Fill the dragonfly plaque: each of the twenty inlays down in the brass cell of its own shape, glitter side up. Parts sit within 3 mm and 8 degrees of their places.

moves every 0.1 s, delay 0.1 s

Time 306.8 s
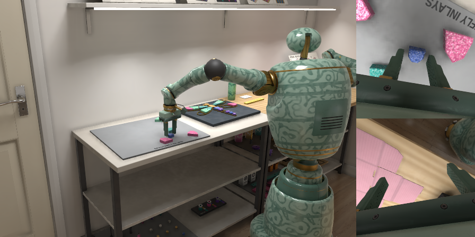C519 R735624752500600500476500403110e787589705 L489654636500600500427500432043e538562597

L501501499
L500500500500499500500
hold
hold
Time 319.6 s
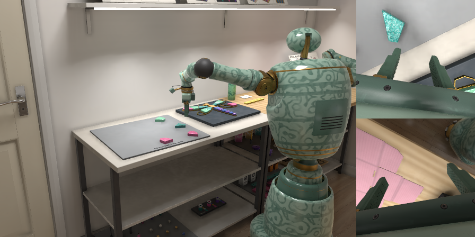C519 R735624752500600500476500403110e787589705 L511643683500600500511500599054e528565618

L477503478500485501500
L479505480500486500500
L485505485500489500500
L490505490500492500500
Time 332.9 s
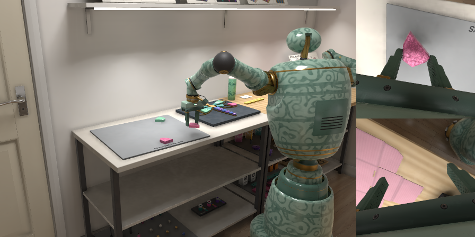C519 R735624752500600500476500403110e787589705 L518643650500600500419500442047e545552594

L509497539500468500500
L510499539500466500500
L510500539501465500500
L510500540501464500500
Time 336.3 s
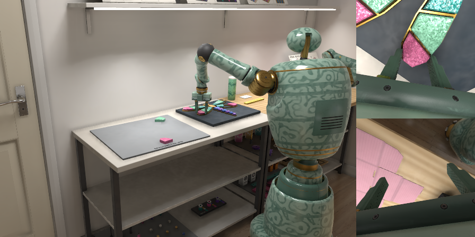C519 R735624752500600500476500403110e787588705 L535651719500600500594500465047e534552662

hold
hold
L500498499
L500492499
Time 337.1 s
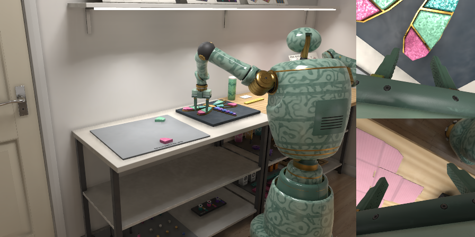C519 R736624752500600500476500403110e787588705 L534646718500600500595500468058e535550659

L485495470500486500500
L480496461500484501500
L477497455499482501500
L477499452499481500500e501495461
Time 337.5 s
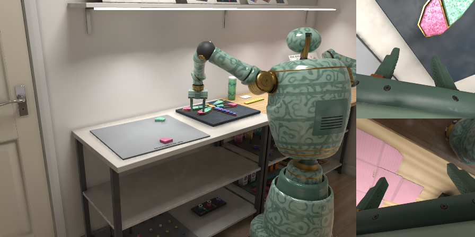C519 R735624752500600500476500403110e787588705 L526644701500600500600500493058e532548642

L476499451499482500500e505493463
L476499451499482500500e507492467
L476499451499481500500e509491471
L475499451499481501500e511490474
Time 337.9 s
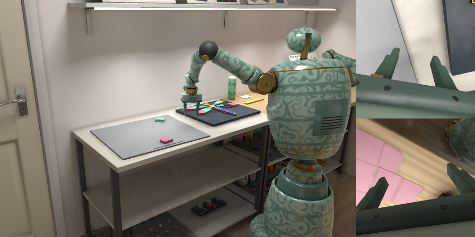C519 R736624752500600500476500403110e787588705 L516644681501600500598499520058e535545627

L475499451499482501500e511491477
L475499452499482501500e510493479
L475499451500482500500e510495481
L475499451500482500500e509497483
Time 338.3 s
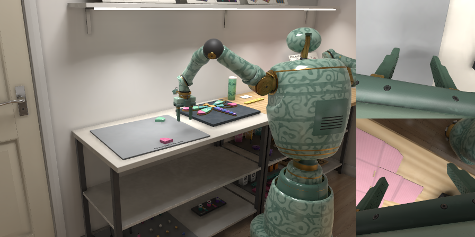C519 R735624752500600500476500403110e787588705 L506645663500600500590500543058e538543619

L476499452499482501500e507499484
L476498452499481501500e505500485
L476499451499481500500e504504485
L476500451499482500500e503510480
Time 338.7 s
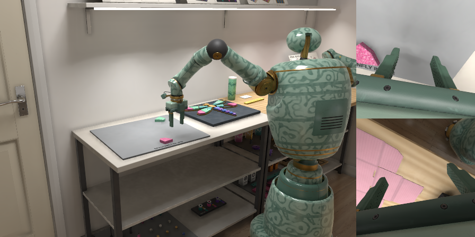C519 R736624752500600500476500403110e787588705 L494644640500600500573500569058e542543610

L477502453499482501500e501516477
L479503458500482501500e500516481
L482505465500483500500e498516486
L488507476499486500500e498514490
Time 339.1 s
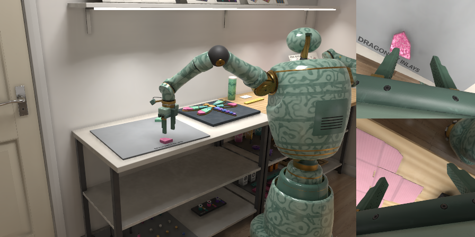C519 R735624752500600500476500403110e787589705 L485646622500600501552499585058e542550601

L492507485499490501500e498509495
L497505493500494501500
L499503498500498500500
hold
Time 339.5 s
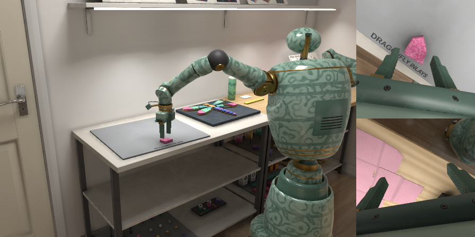C519 R736624752500600500476500403110e787589705 L483648618500600500543500590058e541553600

hold
hold
L500508499
L500516499
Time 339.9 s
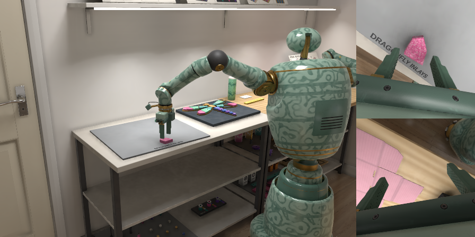C519 R736624752500600500476500403110e787589705 L483650618500600500544500590058e540554600

L500516500
L499510500
L500504499
hold
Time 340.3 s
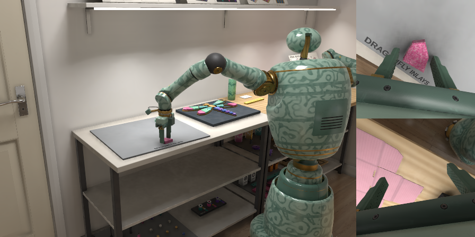C519 R735624752500600500476500403110e787589705 L483655618500600500544500590058e538556601

L500500500
hold
L500500500500499500482
hold
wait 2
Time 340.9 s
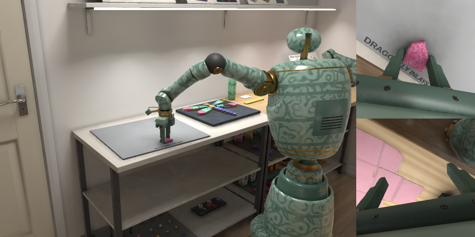C519 R735624752500600500476500403110e787589705 L483655618500600500543500590044e538556601

L500498500
L500493500500500500496
L501486501500501500500
L503480504500503500500
L505476510500505500500
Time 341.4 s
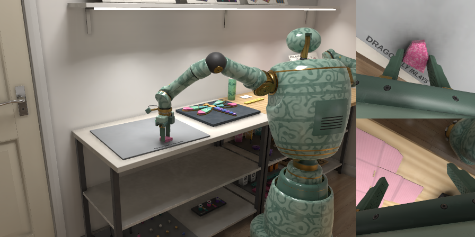C519 R735624752500600500476500403110e787589705 L483652618500600500543500590044e539555600

L510474520500508500500
L513475530500511500500
L517483540500513500500
L520492546500514499500
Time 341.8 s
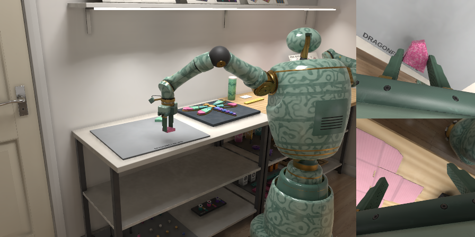C519 R736624752500600500476500403110e787589705 L488641629499600500556501583044e543547602

L521497548500515499500
L522499549501515500500
L522500549501514500500
L522500549501514499500
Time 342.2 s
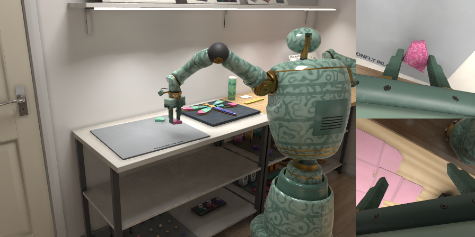C519 R735624752500600500476500403110e787589705 L497639650499600500572501569044e541545608

L521500549500514499500
L521500549500515500500
L522500549501515500500
L522500549501514500500
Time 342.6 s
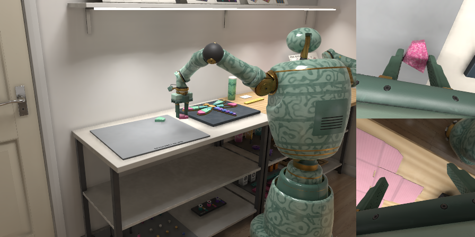C519 R735624752500600500476500403110e787589705 L507639671500600499586501552044e535549617

L521500548501514500500
L521500549501514499500
L521500549501514499500
L521500549501514500500
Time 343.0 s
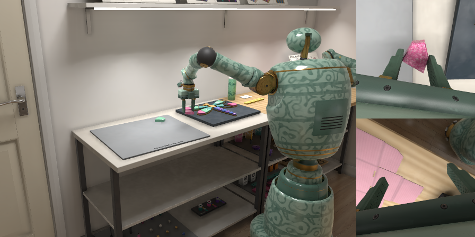C519 R735624752500600500476500403110e787589705 L516639692500600499595500532044e529555630

L521499549501515500500
L522499549501515500500
L522500550501515500500
L522500550501515499500
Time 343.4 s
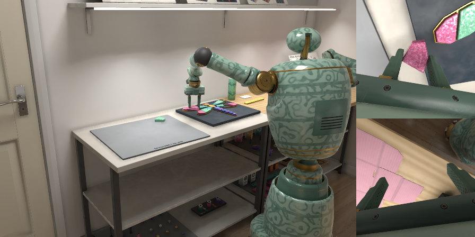C519 R735624752500600500476500403110e787589705 L526639713499600499599501511044e531554651

L522500549501514499500
L522500549501514500500e513505545
L522499550501515500500e510516542
L521499549501515500500e510521539
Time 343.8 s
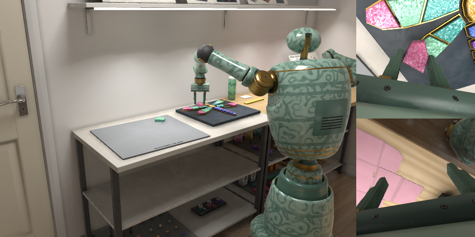C519 R735624752500600500476500403110e787588705 L535640734500600499599500490044e536557670

L518500543501515500500e511520535
L516500536501514500500e513514531
L511499526501511500500e512509521
L507499516501508500500
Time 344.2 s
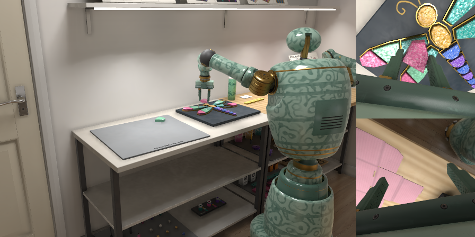C519 R735624752500600500476500403110e787589705 L543640751500600499595500469044e541563683

L503499507501505500500
hold
hold
hold
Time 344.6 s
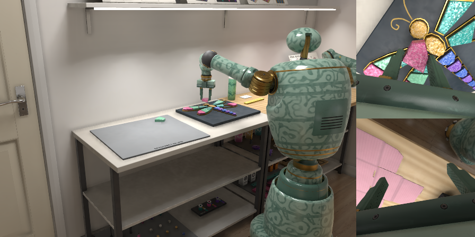C519 R735624752500600500476500403110e787589705 L544640754500600500593500463044e542564685

hold
L499499500
hold
L499499499
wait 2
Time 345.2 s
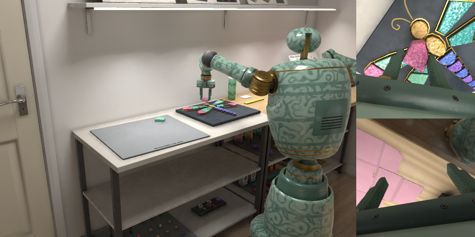C519 R735624752500600500476500403110e787589705 L544639754500600500593500463044e542564685

hold
B501499498
B505495491
B510490483
B515485475
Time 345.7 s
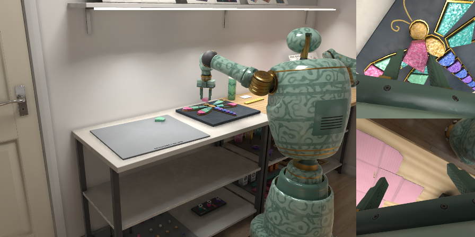C519 R738624752500600500474500403110e790589705 L546639757500600500592500462044e545564690

B517482469
B519481467
B518482468
B516484472
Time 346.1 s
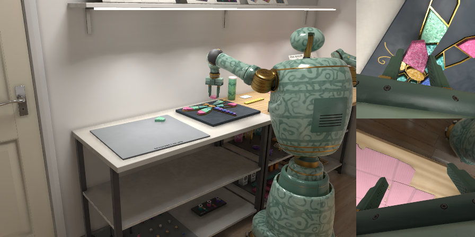C519 R755624755500600500466500406110e803589702 L565639777500600500589500454044e557564711

B512487478
L500499499 B507492487
hold
hold
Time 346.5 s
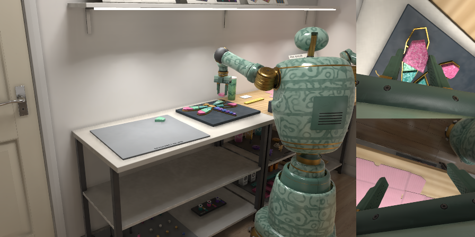C519 R766624755500600500460499408110e809589700 L577639789500600500586500449044e564564720

hold
hold
hold
hold
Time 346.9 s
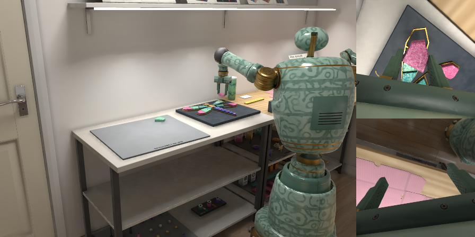C519 R765624755500600500460500408110e808589700 L576640788500600500586500449044e563564720

hold
L502512502
L505524504500499500500
L504523503
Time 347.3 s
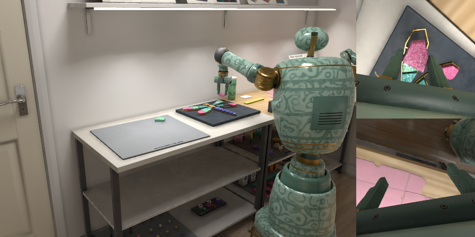C519 R765624755500600500460500408110e808589700 L577643789500600500586500449044e564567722

L501515501
L500509499
L500507499
L500505500
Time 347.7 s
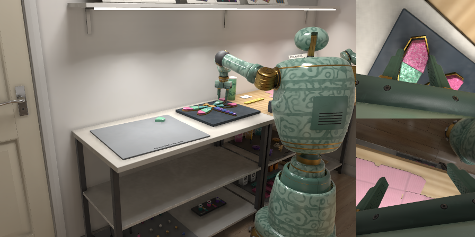C519 R765624755500600500460500408110e808589700 L577650789500600500586500450044e565569723

L500504500
hold
L500500499
hold
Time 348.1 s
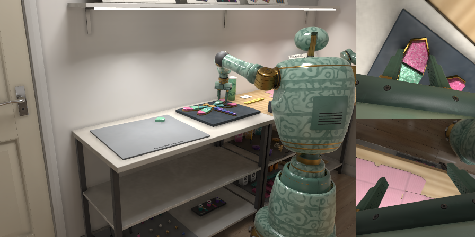C519 R765624755500600500460500408110e808589700 L577651789500600500586500450044e565570723

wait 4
L501500499
hold
hold
L500500499500500500522
hold
hold
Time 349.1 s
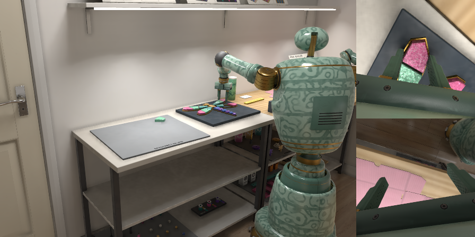C519 R765624755500600500460500408110e808589700 L577651789500600500586500449063e565570723

L500500500
L500498500
L500492500
L500485499
L496485496500497500500
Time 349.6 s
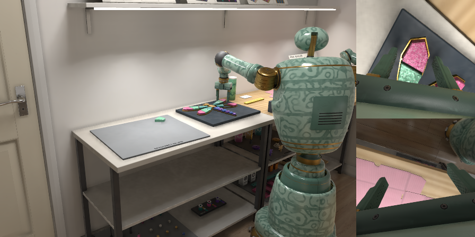C519 R765624755500600500460500408110e808589700 L577649789500600500586500450066e565568723

L491489492500492500500
L485493486500486500500
L478494479500481500500
L470496473500476500500
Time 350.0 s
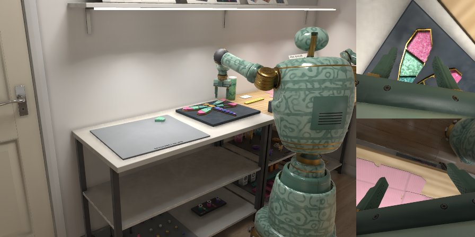C519 R765624755500600500460500408110e808589700 L574645786500600500592500460066e562565719

L465497469500471500500
L463498467500468500500
L463499466499466500500
L463500466499466500500e481499467
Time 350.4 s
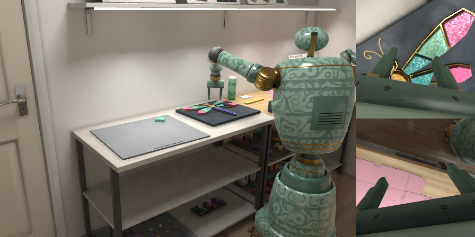C519 R765624755500600500460500408110e808589700 L558644772500600501600500507066e550561703

L463499467500466500500
L463499466500465500500
L463499466499465500500
L463499467499466501500
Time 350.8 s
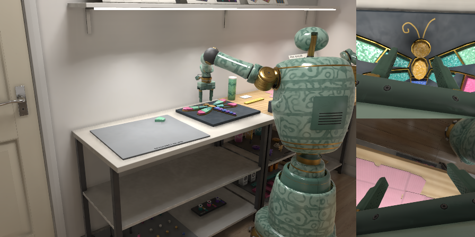C519 R765624755500600500460500408110e808589700 L543644759500600501587499550066e545561692

L463499467499466501500
L463499466499466501500
L462499466500465500500
L462499466500465500500
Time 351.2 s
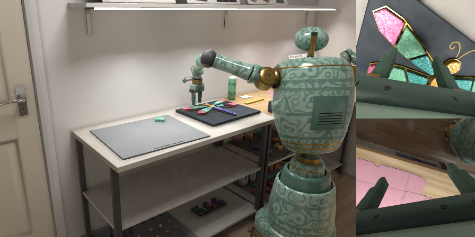C519 R765624755500600500460500408110e808589700 L528644745500600500551500586066e540563679

L462499466499466501500
L462499467499466501500
L462498466499465501500
L462498466499465501500
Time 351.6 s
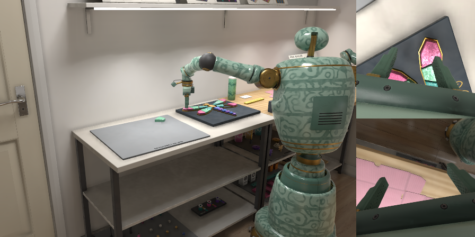C519 R765624755500600500460500408110e808589700 L510645729501600501494499600066e538565667

L462498466500466501500
L462498466500466501500
L462498466499466501500
L462499466499466501500e497512494
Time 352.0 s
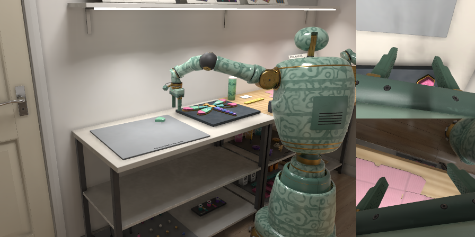C519 R765624755500600500460500408110e808588700 L493645715500600501446500584066e538564664

L464501467500466500500e494523491
L468503471500469500500e495525494
L473505475499474501500e495524499
L481506483499481501500e498519500
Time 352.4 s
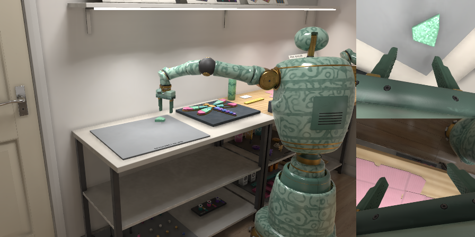C519 R765624755500600500460500408110e808589700 L479646702501600500413501549066e536574662

L488505490500487501500
L495504495
L498502498
L500501500500500500500
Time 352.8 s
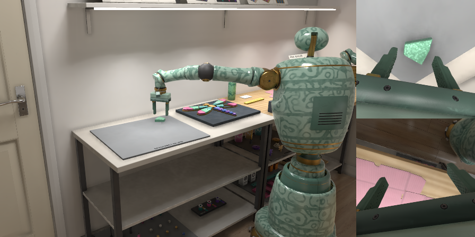C519 R765624755500600500460500408110e808589700 L474648698500600500406500534066e535578662

hold
hold
hold
L499509500500501500500
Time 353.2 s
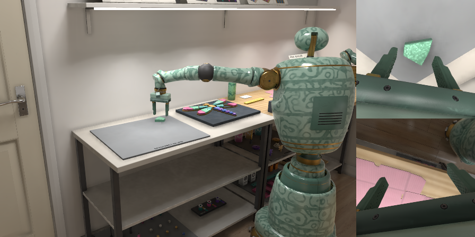C519 R765624755500600500460500408110e808589700 L474648698500600500406500534066e535578662

L499518499
L499518499500501500500
L499511500
hold
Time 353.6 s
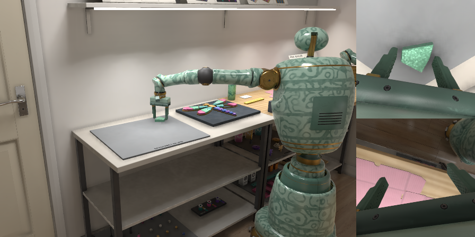C519 R765624755500600500460500408110e808589700 L474655698500600500407500536066e535584662

hold
hold
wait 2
L501499501
hold
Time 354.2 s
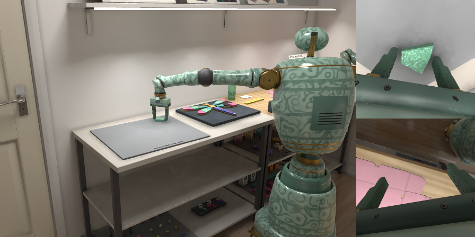C519 R765624755500600500460500408110e808589700 L474655698500600500407500536066e535584662

hold
hold
L500500500500500500482
hold
L500500499
